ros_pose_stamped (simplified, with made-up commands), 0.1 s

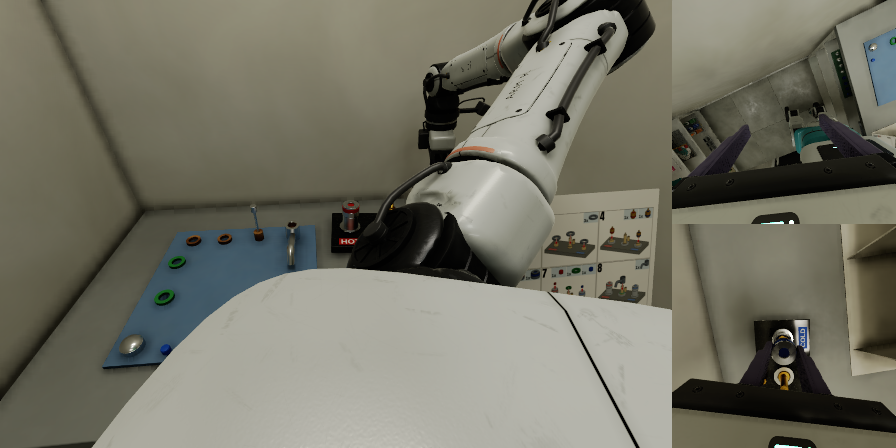R -39 -749 1015, -11 1 -99, 0 100 1, 43. L 316 199 1378, 0 0 -100, 0 -100 0, 128. Base. Head -79 37. Camera 86 -85 1390, 15 -79 -60, -98 -18 0
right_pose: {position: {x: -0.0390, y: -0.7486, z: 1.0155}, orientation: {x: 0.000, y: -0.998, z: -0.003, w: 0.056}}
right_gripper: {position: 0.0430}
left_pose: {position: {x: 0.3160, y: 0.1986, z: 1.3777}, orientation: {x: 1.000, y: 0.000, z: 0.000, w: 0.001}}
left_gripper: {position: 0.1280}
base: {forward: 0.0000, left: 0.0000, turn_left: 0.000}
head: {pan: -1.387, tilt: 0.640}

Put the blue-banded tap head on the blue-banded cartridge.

right_pose: {position: {x: -0.0427, y: -0.7503, z: 0.9954}, orientation: {x: -0.035, y: -0.998, z: 0.000, w: 0.059}}
right_gripper: {position: 0.0331}
left_pose: {position: {x: 0.3161, y: 0.1984, z: 1.3777}, orientation: {x: 1.000, y: 0.000, z: 0.000, w: 0.001}}
